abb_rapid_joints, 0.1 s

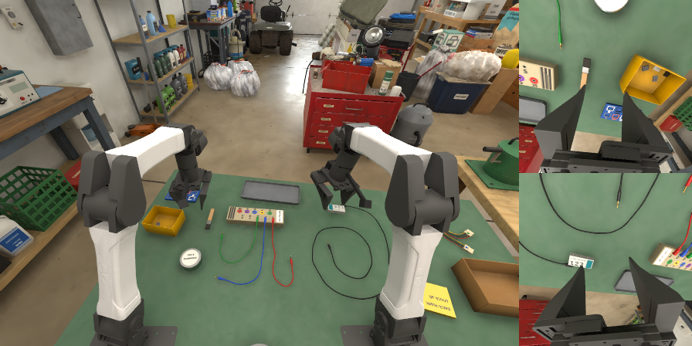R joints 6 23 81 72 81 -16, 405 -248 100, 4 16 -99, -39 91 13, 75. L joints 13 27 76 76 93 12, 402 219 96, 1 4 -100, 2 100 5, 64. Camera -76 0 654, 75 0 -66, 0 -100 0
T_ROB_R: MoveAbsJ [6.4,23.1,81.0,72.3,81.3,-16.1], vmax, fine, tool0;
T_ROB_R: g_MoveTo 75.0;
T_ROB_L: MoveAbsJ [13.1,27.4,76.1,76.4,92.7,12.0], vmax, fine, tool0;
T_ROB_L: g_MoveTo 63.7;

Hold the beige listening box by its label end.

T_ROB_R: MoveAbsJ [9.1,20.6,85.8,66.4,77.2,-23.5], vmax, fine, tool0;
T_ROB_L: MoveAbsJ [18.7,27.3,76.2,74.3,93.6,17.1], vmax, fine, tool0;
T_ROB_L: g_MoveTo 28.4;
